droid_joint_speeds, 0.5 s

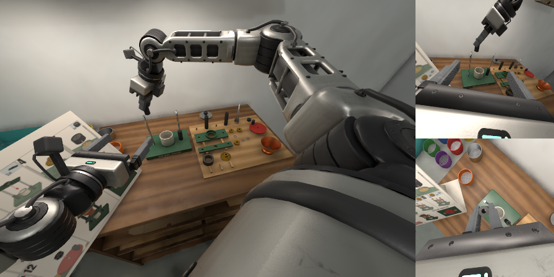R joints 102 48 -100 90 -89 62 16, 575 -207 236, 42 22 -88, 47 -88 0, 18. L joints 84 29 -106 124 -14 -47 -81, 431 -88 241, 63 -76 -17, -77 -64 0, 106. Torso joints 404. Base. Head -44 44. Camera 99 -57 501, 52 -50 -69, -70 -72 0

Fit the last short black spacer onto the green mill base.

[-0.07, -0.13, 0.01, -0.17, 0.00, -0.04, -0.04, 1.00, 0.00, 0.00, 0.00, 0.00, 0.00, 0.00, 0.00, 0.04, 0.000, 0.000, 0.000, 0.000, 0.00, 0.00]
